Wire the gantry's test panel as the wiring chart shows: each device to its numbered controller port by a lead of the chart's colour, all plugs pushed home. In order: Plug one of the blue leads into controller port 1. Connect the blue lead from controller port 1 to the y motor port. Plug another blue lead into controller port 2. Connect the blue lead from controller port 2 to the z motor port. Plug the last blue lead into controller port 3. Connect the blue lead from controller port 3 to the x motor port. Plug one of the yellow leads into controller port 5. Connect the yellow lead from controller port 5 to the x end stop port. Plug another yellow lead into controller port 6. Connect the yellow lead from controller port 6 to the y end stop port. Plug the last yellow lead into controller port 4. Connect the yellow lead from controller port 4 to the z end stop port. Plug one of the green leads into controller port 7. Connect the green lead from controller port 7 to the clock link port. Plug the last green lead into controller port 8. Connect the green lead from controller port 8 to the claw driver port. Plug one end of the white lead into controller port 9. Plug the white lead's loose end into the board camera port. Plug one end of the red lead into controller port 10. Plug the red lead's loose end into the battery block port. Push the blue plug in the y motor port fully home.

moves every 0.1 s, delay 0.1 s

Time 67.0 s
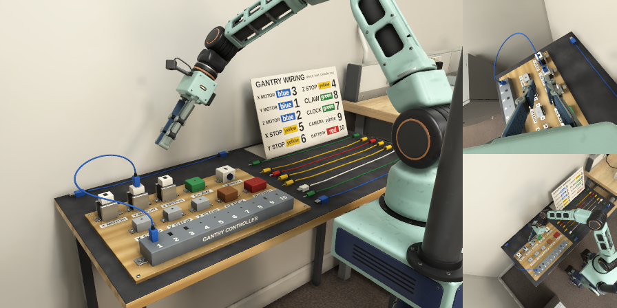C521 R460580481450577460460521589024e562487467

R545475503479524484500
R547485503478524484500
R547494503478524484500
R547499504478525484500
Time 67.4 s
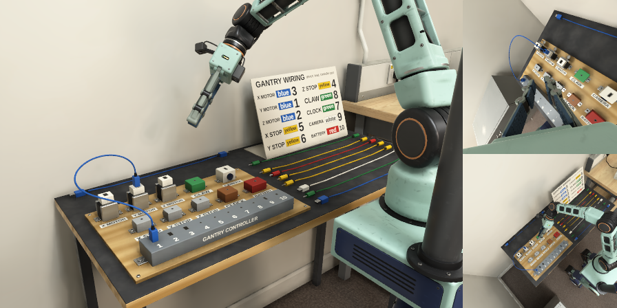C521 R479568483453576455502552585024e571480459

R548501504478526484500
R548503503478525484500
R547508503478525484500
R548515504478525484500
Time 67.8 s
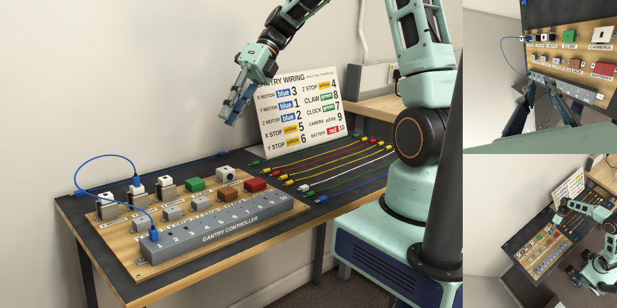C521 R500568485452572450546569556024e577477456

R549523503478525483500
R548529503479524484500
R547533503479524484500
R549537503479525483500
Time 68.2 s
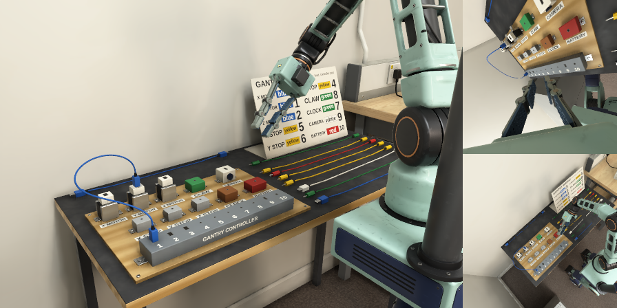C521 R521577487450567446576565510024e582478459

R549538503479525483500
R548537502479525484500
R548537502479525484500
R547538502480524484500
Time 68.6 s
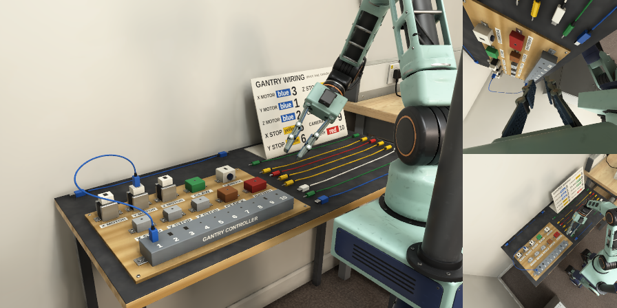C521 R542593489445563445583539461024e586483469

R541537502483521485500
R534535501486518487500
R523529501491512492500
R513523501495506495500
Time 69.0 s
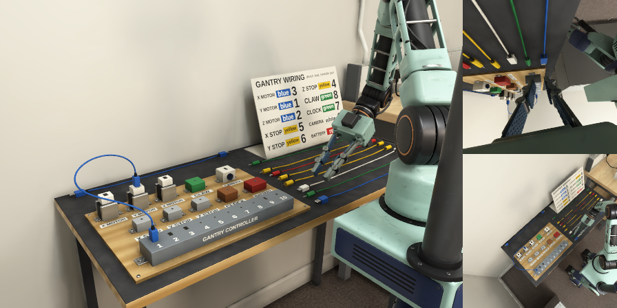C521 R561609490440561448569506428024e591493480

R505512500498502497500
hold
R500500500
hold
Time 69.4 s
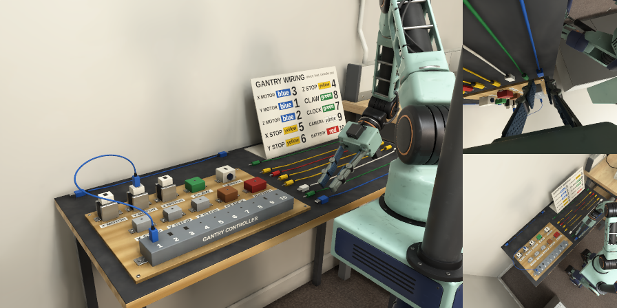C521 R564616490440561448565499424024e593497484

R499501499
R499505496500503500500
R498510493500505500500
R498512493500504500500
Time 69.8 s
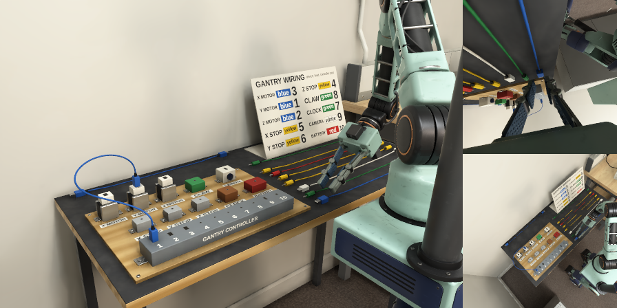C521 R564617489439561449564499423024e593497484

R497512494500503500500
R497510496
R498508498
hold
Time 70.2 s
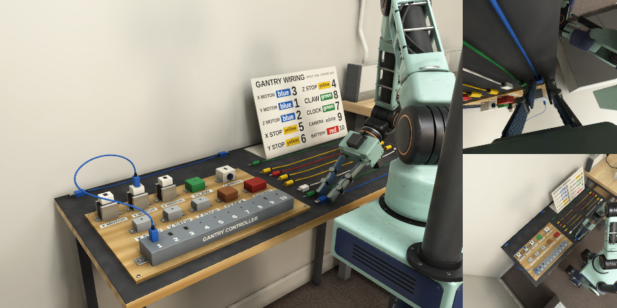C521 R563622487437561452560499420024e594499486

hold
R500501500500500500490
R500501500500500500490
R500501500500500500490
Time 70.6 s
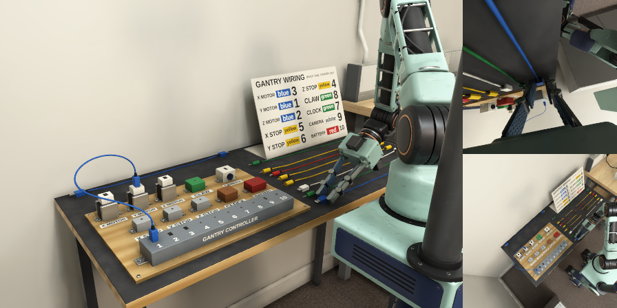C521 R563623487437561452560499420024e594500486

R499501500500500500483
hold
hold
hold
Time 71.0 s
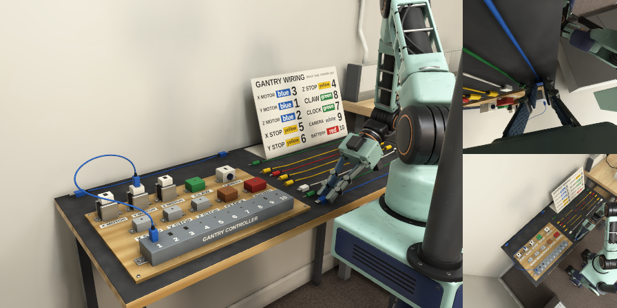C521 R563623487437561452560499420016e594500486

hold
R496486497502498501500
R490472493505494503500
R482465485509488507500
R475466479512484510500
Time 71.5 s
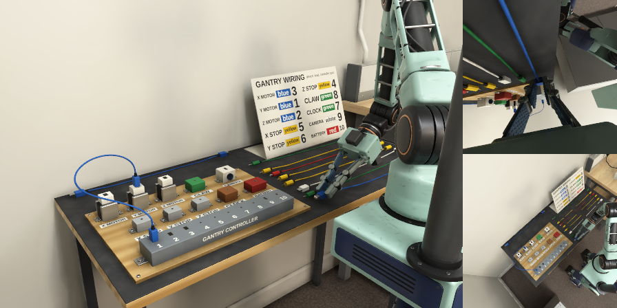C521 R561617485437561452563504423016e593494482

R469473474516480512500
R463481469518476514500
R461490468519475515500
R460495467519475516500
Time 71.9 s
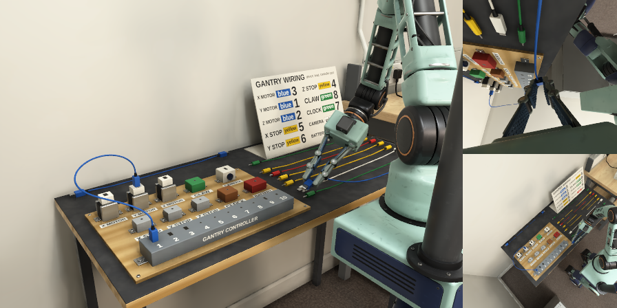C521 R548605474442562448580532449016e589483469

R460496467519475515500
R458496468520475515500
R457497469520476515500
R456497469520475515500
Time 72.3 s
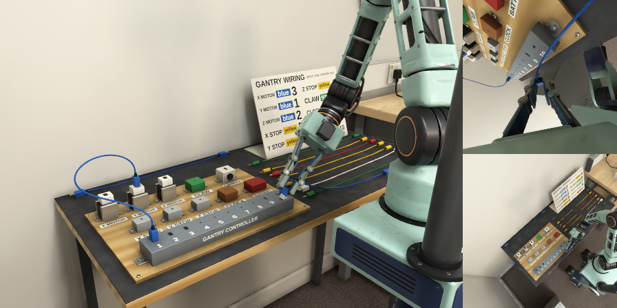C521 R530603459448565445580560495016e583479461

R456496470520476515500
R456495470520476516500
R457495470519476516500
R456496469519476515500
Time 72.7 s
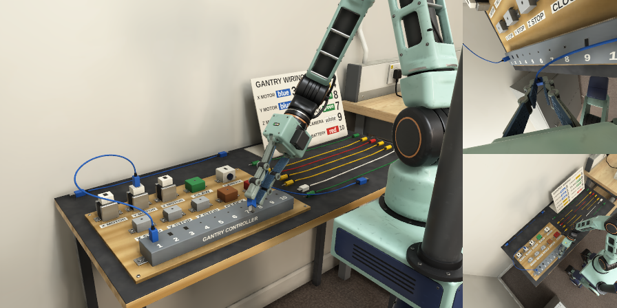C521 R511601444453570446557571542016e577476453

R456495468520475515500
R458495468520476516500
R459496469519476516500
R460496472519476515500
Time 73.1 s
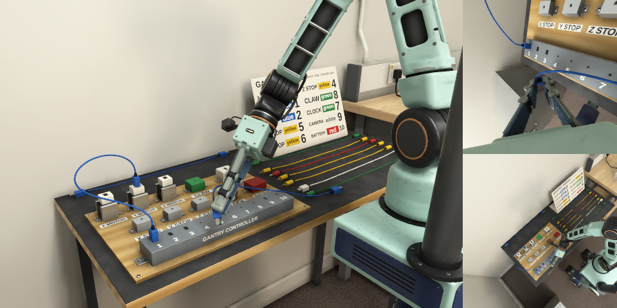C521 R492599429456575450517562577016e571475448

R463496481520476515500
R467497492520476516500
R474499509519476516500
R480501522518477515500
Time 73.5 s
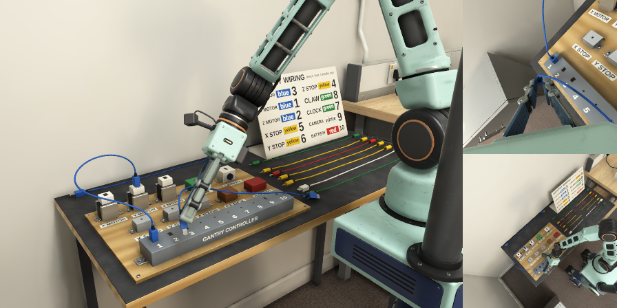C521 R477598420456578456473535590016e565476448

R487505526515481512500
R492510523512485509500
R496513515508492505500
R498513507504497503500
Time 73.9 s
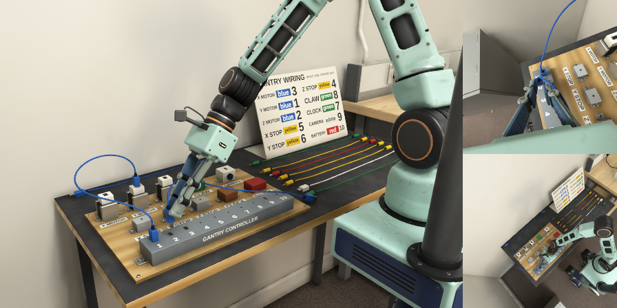C521 R470600429453579460442507581016e563480455

R499508503
R500503501500500500500
hold
hold
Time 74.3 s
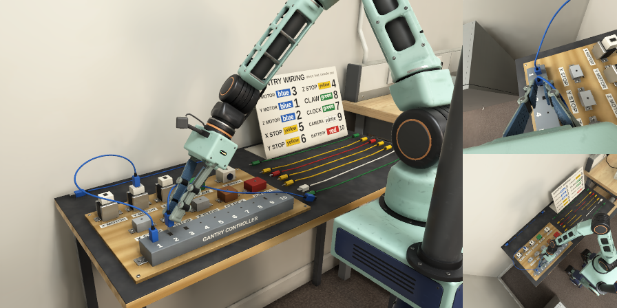C521 R470604431452579461440503580016e562483460

hold
hold
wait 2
R500502500501500500500
R499505500
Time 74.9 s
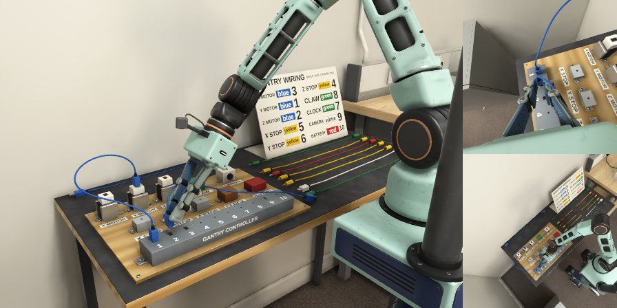C521 R470604431452579461440503580016e561483459

R499506500501500501500
R500506501
R501506500
R500506500
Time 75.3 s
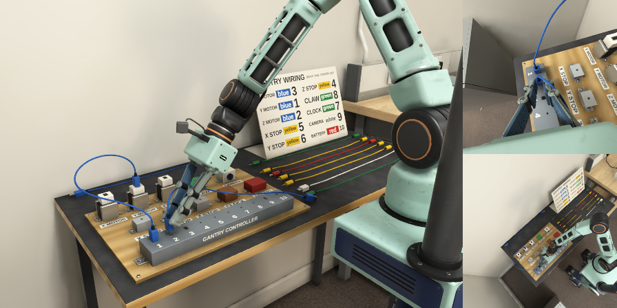C521 R470607431452579462440501580016e561484462

R500505500
hold
hold
hold
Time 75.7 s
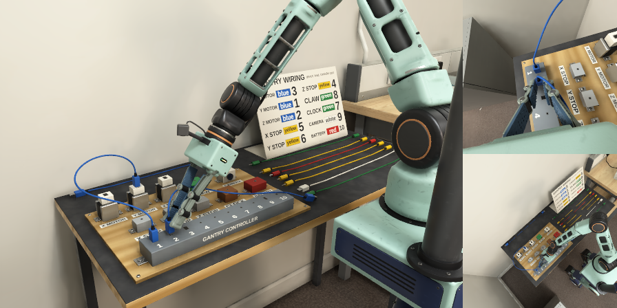C521 R470608431452579462440501580016e560485463

R500505500
R500509500
R500512500
R499514500
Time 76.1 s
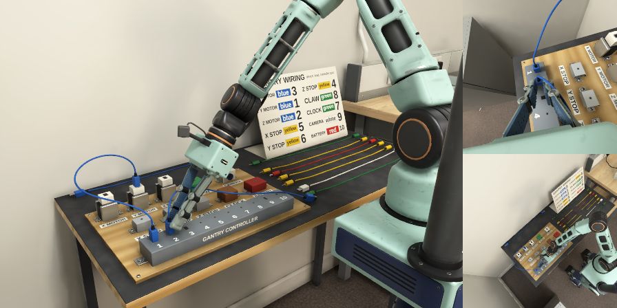C521 R470609431451578462440501580016e560486465

R499511500
hold
hold
hold
R500505500
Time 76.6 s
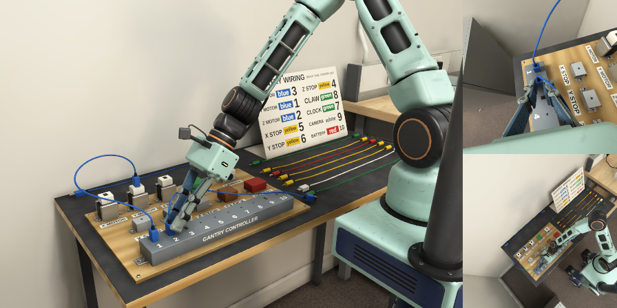C521 R470610431451578461439501580016e560488467

R500501500501500497510e495493486
R500500500501500498508e495493487
hold
hold
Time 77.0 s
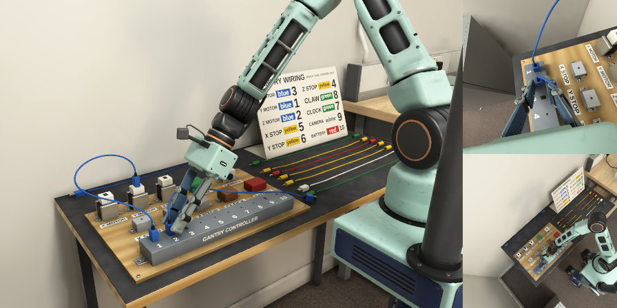C521 R470610431452579462440502580024e559487464

R501498501
R506492505
R513485509
R521480515500500497500
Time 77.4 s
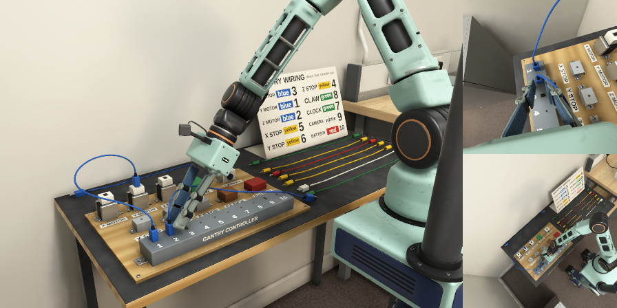C521 R472607432452579462440502580024e561485462

R528479521501499493500
R534483526502498488500
R539487530503498484500
R543490532503498481500
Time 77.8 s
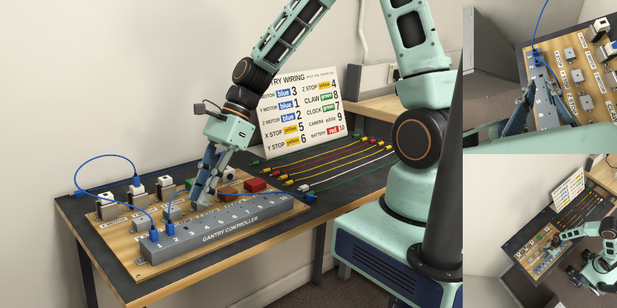C521 R485599443463585464439507579024e568476450

R544492533504498479500
R544495534504498478500
R544498534504498478500
R544502534505498478500
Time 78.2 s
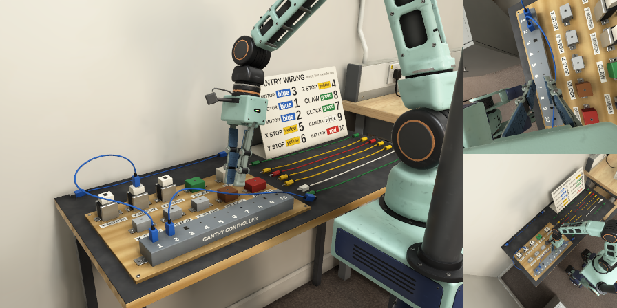C521 R503596457491594468441520578024e569474445

R544504534505497478500
R544506533504497479500
R542507532504498480500
R536506527504498482500
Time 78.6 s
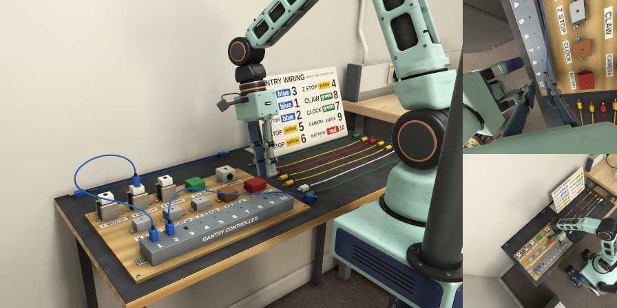C521 R522598472521595475446533578024e565476449

R527504520503498486500
R514503511502499492500
R505502504
hold
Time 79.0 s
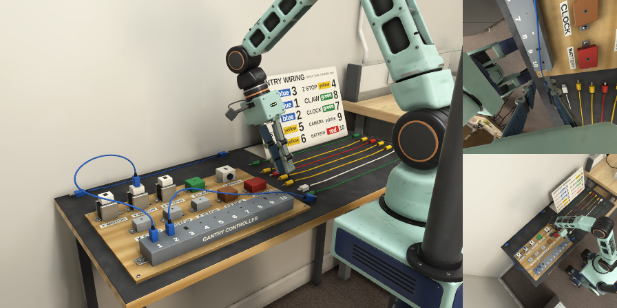C521 R531599480537591479451538578024e561480453

hold
R509506500509499498503
R520513500519498495500
R527518499526497493500
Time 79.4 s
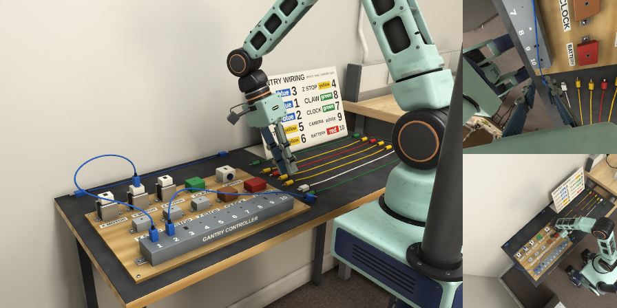C521 R535601480539591488451532581027e561479452

R528522500528496492500
R521522499524496494500
R512519498518497496500
R506511499511499497500
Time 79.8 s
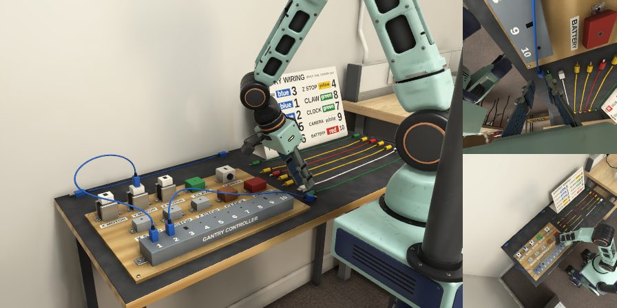C521 R545610480547585524448505585027e557477442

hold
R501500500
hold
R500501500500500501497
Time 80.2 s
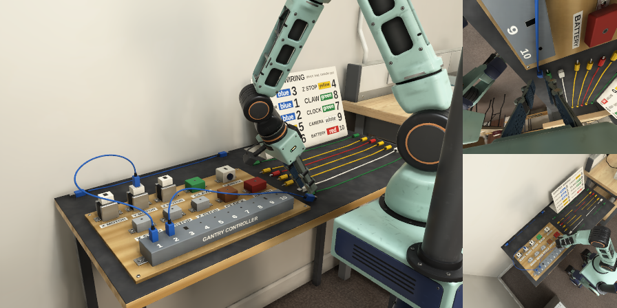C521 R546612480548583529448500585027e553478441

R502506503499500502500
R504511505498500503500
R504514505498500503500
R503513504498500502500
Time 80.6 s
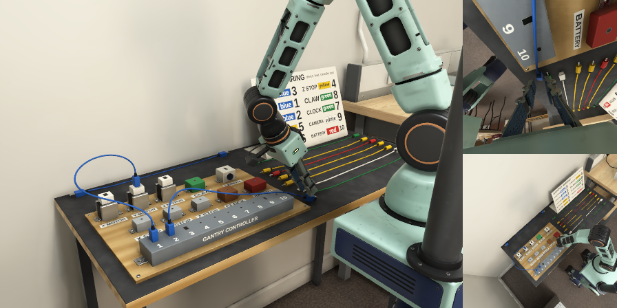C521 R547615481545585528448500585024e554479442

R502511503
R501508502
R501504500
hold
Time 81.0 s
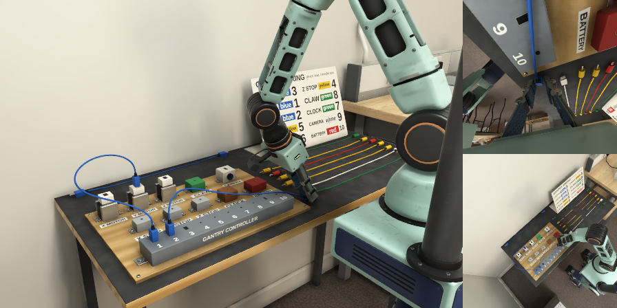C521 R548620482545586526448501585024e551481445

hold
R500500500500500500476
hold
hold
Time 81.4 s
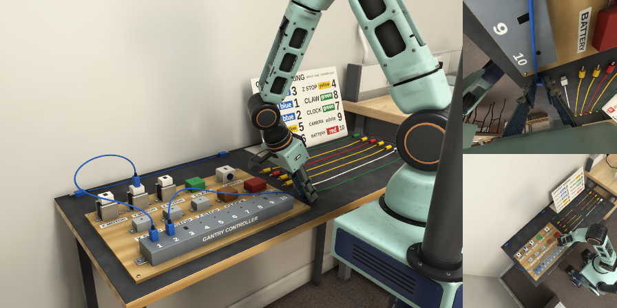C521 R548620482545586526448501585019e551481445

hold
hold
hold
hold
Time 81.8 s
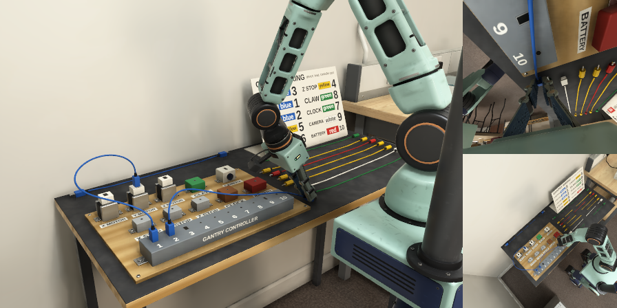C521 R548620482545586526448501585013e551481445

hold
Re496500494
Re491500487
Re488500483
Re487501481
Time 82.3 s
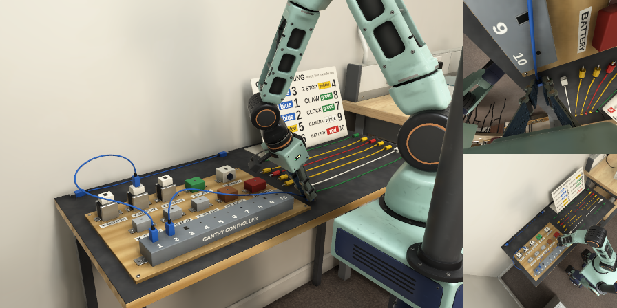C521 R548620482545586526448501585013e550481443

Re487502481
Re487502481
Re487503481
Re487504481
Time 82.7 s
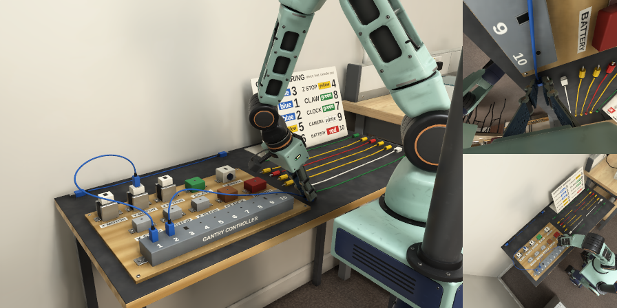C521 R548620482544586526448501585013e544481434

Re487505481
Re487505481
Re487506480
Re486508480
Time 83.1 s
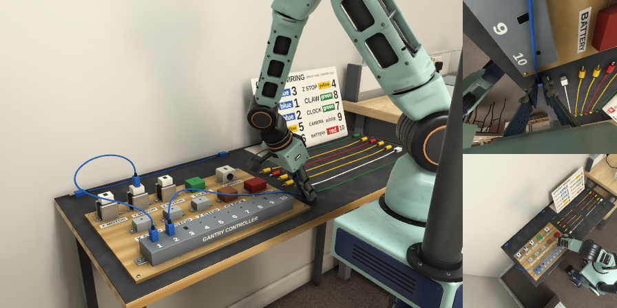C521 R548620482545586526448501585013e539483426

R500500499e487508480
Re487509481
Re486510480
Re486512480
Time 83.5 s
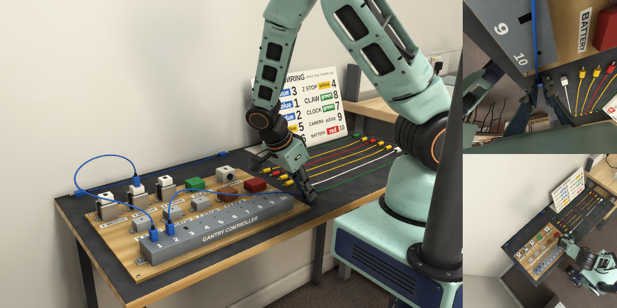C521 R548620482545586526448501585013e533487417

Re487513481
Re487514481
Re487515481
Re487516480
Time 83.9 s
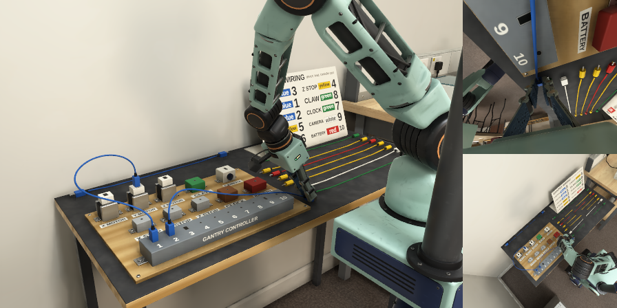C521 R548620482545585527448501585013e528492409

Re487518480
R499497500500501501500e491514481
R496484498501504505500e507497486
R492469497502509509500e524478488
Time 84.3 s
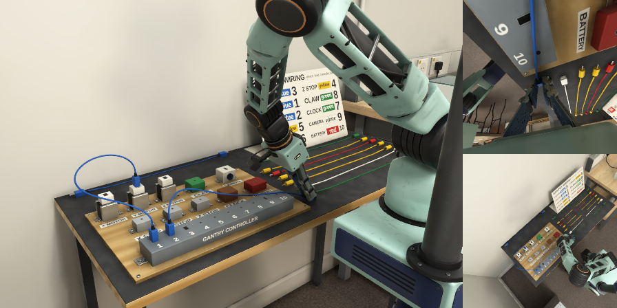C521 R547618482544586526449500586013e523499400

R487456496503515514500e537468489
R482449496504519518500e544467487
R477448497504522521500e544472484
R472449498504524523500e539481482
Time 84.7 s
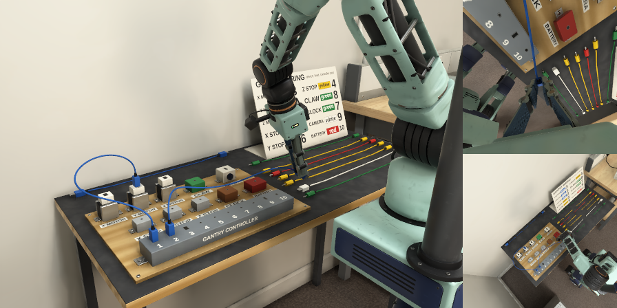C521 R541598480527594522472485595013e538486395

R468453499505524523500e522496476
R464457500505524523500e504510469
R459463501505524523500e498513472
R456468502505525524500e500511477
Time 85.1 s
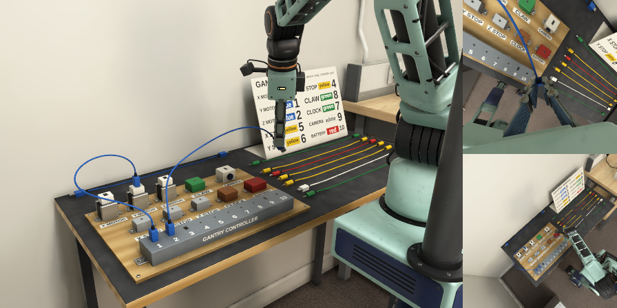C521 R526578479500597524515476596013e549484384

R454475502505524524500e500511479
R451481502505524525500
R449488502506524524500
R448495502505523523500e484527476
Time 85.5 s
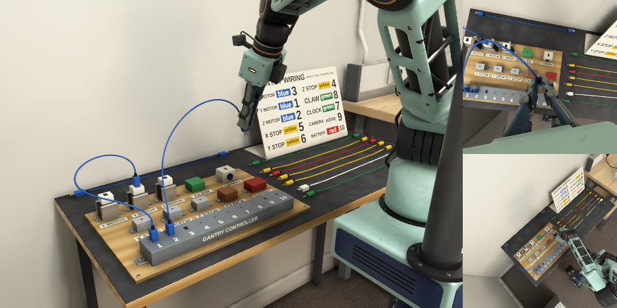C521 R505568480476590535556484581013e548489374

R448503502504519520500e479529481
R446510504504515516500e477527489
R445518505503509510500e474525499
R447525505502505505500e471524507
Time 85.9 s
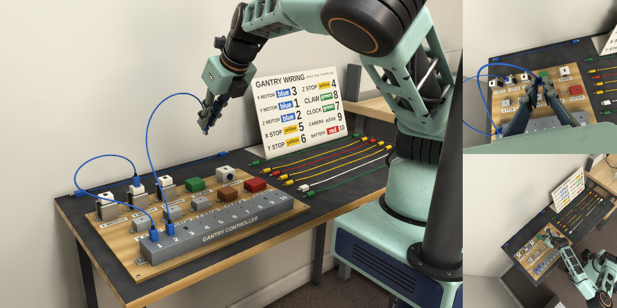C521 R481570480464580548578498562013e539501366

R451533505e471524511
R459539504e473523512
R469543504500499501500e477522511
R479540503e482518509
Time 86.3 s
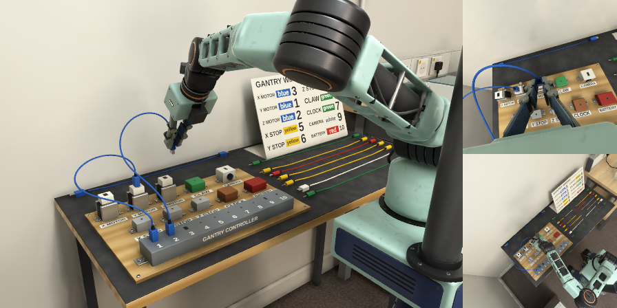C521 R461585482464579550580499560013e526513370

R489532501
R495523500
R499512500
hold
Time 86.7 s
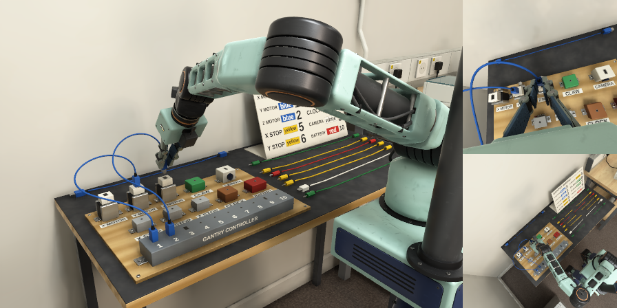C521 R457598482463579549580500560013e521519372

hold
hold
hold
hold
R500504501500500501500
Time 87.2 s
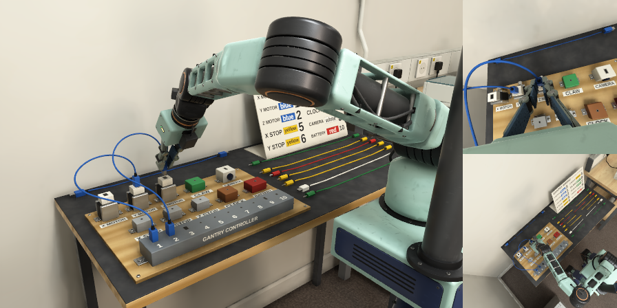C521 R457598482463579549580500560013e521519373

R500508502501500501500
R501508502
R501506500
R501505500
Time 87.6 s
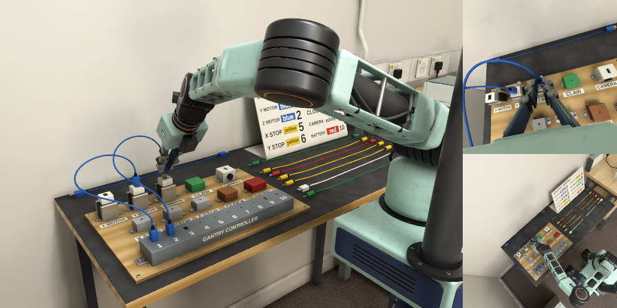C521 R457600483462578550580500560013e520520373

R500507500
R500508500
hold
hold
